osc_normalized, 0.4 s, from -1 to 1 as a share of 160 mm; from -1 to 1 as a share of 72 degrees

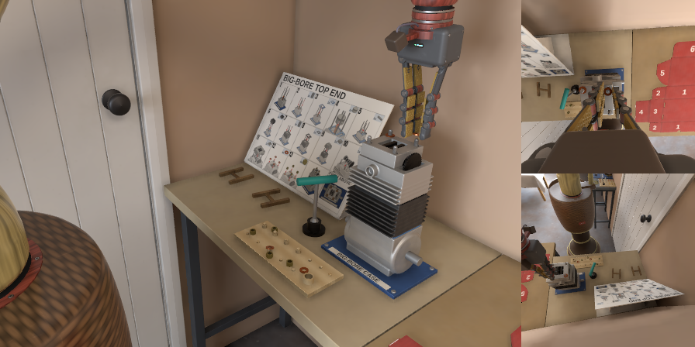R 704 -286 298, 8 -2 -100, -31 -95 -1, 16. Base. Camera -58 -507 562, 71 54 -44, 61 -79 0

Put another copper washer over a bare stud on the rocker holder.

[-0.002, -0.005, 0.002, 0.000, 0.000, 0.008, 0.78, 0.000, 0.000, 0.000]
